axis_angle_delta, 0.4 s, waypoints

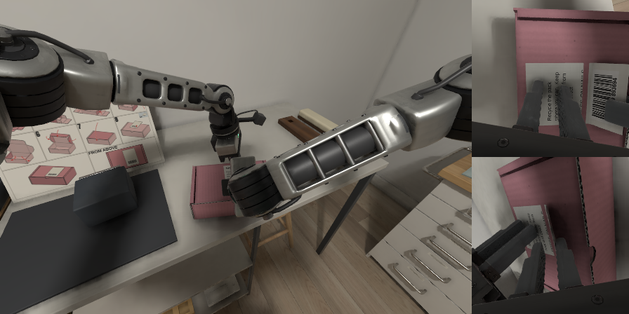R 443 -11 875, 70 9 -71, -70 -9 -71, 14. L 516 -11 861, -1 -24 -97, -100 9 -1, 19. Base. Head 0 40. Camera 124 0 1226, 77 -1 -64, -1 -100 0

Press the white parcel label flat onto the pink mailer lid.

right position: -3.5 -0.4 0.0; rotation: -0.98 0.14 -0.15 0.3
left position: 0.0 0.2 -0.4; rotation: -0.27 0.93 -0.26 0.2; gripper: 1.9
base: 0.0 0.0 0.0
